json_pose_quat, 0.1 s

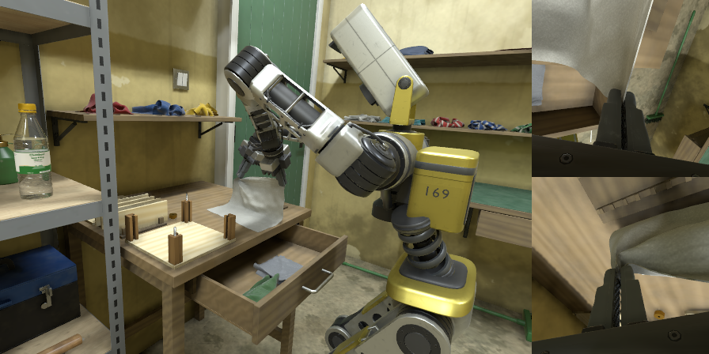R 611 -75 934, 42 15 -90, -89 28 -37, 4. L 404 -54 945, 1 -53 -85, 0 -85 53, 2. Base. Camera -130 791 1182, 57 -79 -22, -80 -59 6
{"right": {"position": [0.611, -0.075, 0.934], "rotation": [0.218, -0.598, 0.768, -0.069], "gripper": 0.004}, "left": {"position": [0.404, -0.054, 0.945], "rotation": [0.273, 0.962, 0.001, 0.003], "gripper": 0.002}, "base": [0.000, 0.000, 0.000]}

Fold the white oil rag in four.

{"right": {"position": [0.611, -0.090, 0.920], "rotation": [0.204, -0.593, 0.776, -0.068], "gripper": 0.007}, "left": {"position": [0.404, -0.065, 0.934], "rotation": [0.274, 0.962, 0.001, 0.004], "gripper": 0.000}}
